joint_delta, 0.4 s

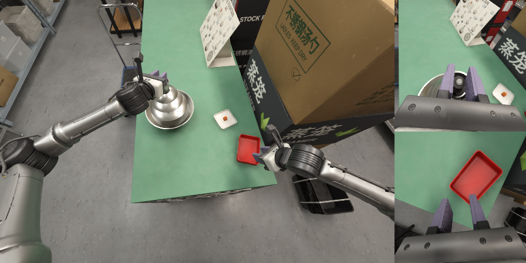R joints 45 66 -66 134 53 -64 27, 405 -232 155, 36 30 -88, 65 -76 0, 33. L joints 61 44 -68 108 13 -49 -118, 651 172 287, 91 -26 -32, -27 -96 0, 22. Torso joints 466. Base. Camera 221 4 714, 43 3 -90, 6 -100 0

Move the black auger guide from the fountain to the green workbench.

L520499500505522486491478 B500500500
